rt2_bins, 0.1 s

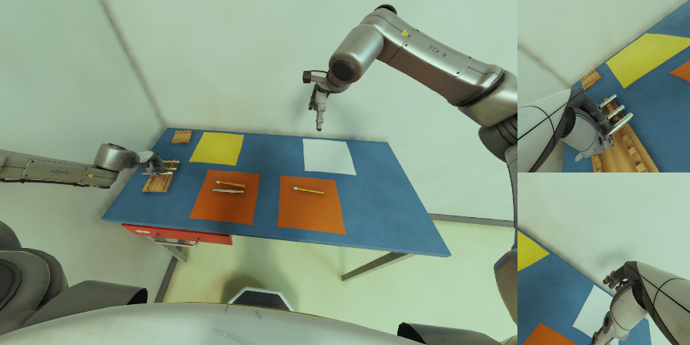R 670 -125 465, 0 0 -100, 100 0 0, 104, tips 9 -10 133, 25 112 135, 6 113 135, -11 113 131. L 588 519 184, -1 0 -100, -100 -7 1, 7, tips 16 -37 134, 25 -60 135, 6 -60 136, -11 -58 131. Base. Head 6 50. Camera 133 11 792, 64 7 -77, 11 -99 0

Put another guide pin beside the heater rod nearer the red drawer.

0 128 128 128 128 128 128 0 128 128 128 128 128 128 128 128 128 128 128 128 130 112 134 128 128 128 255 128 128 128 128 128 128 128 128 128 128 128 128 128 128 128 128 128
